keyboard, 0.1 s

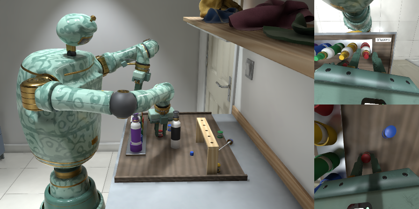R 12 543 1192, -6 98 20, 96 0 28, 24. L -97 396 1317, -20 98 4, 22 1 98, 34. Base. Camera 570, 0 32 95, 100 0 0

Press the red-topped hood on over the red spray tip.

R> x24 L> r1
